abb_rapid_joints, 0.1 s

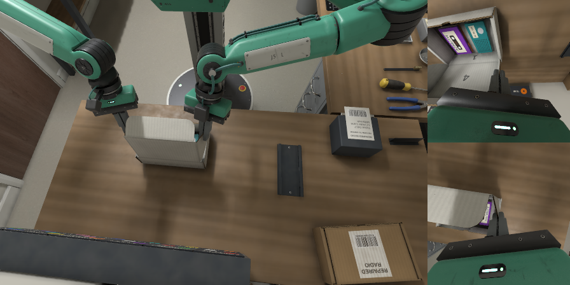R joints 113 36 -121 116 -104 57 67, 583 -129 156, 38 10 -92, 31 -95 3, 2. L joints 97 37 -102 116 65 -69 67, 587 95 155, 44 -12 -89, 32 95 3, 2. Torso joints 629. Base. Camera 857 179 752, -38 -9 -92, -10 99 -5
T_ROB_R: MoveAbsJ [113.4,35.9,-121.5,116.4,-104.0,56.6,66.5], vmax, fine, tool0;
T_ROB_R: g_MoveTo 1.8;
T_ROB_L: MoveAbsJ [97.1,36.8,-102.4,116.2,65.5,-69.3,66.6], vmax, fine, tool0;
T_ROB_L: g_MoveTo 1.8;
Set_torso [628.9];
Set_base [0.0,0.0,0.0];

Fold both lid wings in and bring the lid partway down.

T_ROB_R: MoveAbsJ [112.9,33.3,-120.7,116.8,-106.4,59.8,79.3], vmax, fine, tool0;
T_ROB_R: g_MoveTo 0.0;
T_ROB_L: MoveAbsJ [96.4,34.7,-101.9,116.6,63.0,-73.7,77.8], vmax, fine, tool0;
T_ROB_L: g_MoveTo 0.0;
